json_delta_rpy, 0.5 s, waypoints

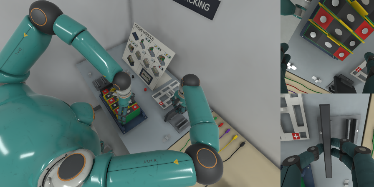R 511 -312 113, -1 1 -100, -26 -97 -1, 8, tips 0 -13 145, 12 13 146, -12 13 146. L 325 -114 150, 0 0 -100, 94 34 0, 126, tips 0 82 142, 12 -80 143, -12 -80 143. Base. Camera 142 -369 770, 40 36 -84, 64 -77 -2

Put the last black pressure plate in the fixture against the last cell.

{"right": {"position": {"x": -0.1, "y": 22.1, "z": 49.1}, "rotation": {"roll": -0.1, "pitch": -0.3, "yaw": 5.3}, "grip": 0.00, "thumb": {"thumb_x": 0.0, "thumb_y": 18.0, "thumb_z": -9.0}, "index": {"index_x": 0.0, "index_y": -14.9, "index_z": -6.0}, "middle": {"middle_x": 0.0, "middle_y": -15.0, "middle_z": -6.0}}, "left": {"position": {"x": 0.4, "y": 0.2, "z": 5.0}, "rotation": {"roll": 0.0, "pitch": 0.0, "yaw": 5.5}, "thumb": {"thumb_x": 0.0, "thumb_y": 1.2, "thumb_z": -0.5}, "index": {"index_x": 0.0, "index_y": -0.9, "index_z": -0.6}, "middle": {"middle_x": 0.0, "middle_y": -0.9, "middle_z": -0.6}}, "base": {"forward": 0.0, "left": 0.2, "turn_left": 0.0}}
